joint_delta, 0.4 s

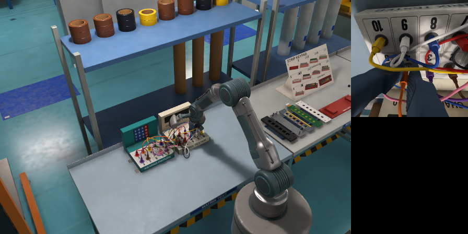R joints 3 41 99 -13 19 31, 694 -57 73, 37 -10 -92, 37 93 5, 10. Torso joints 204. Base. Camera -483 817 1347, 65 -42 -63, -57 -82 -3

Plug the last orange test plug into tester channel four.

R497508491501494504490 B500500500
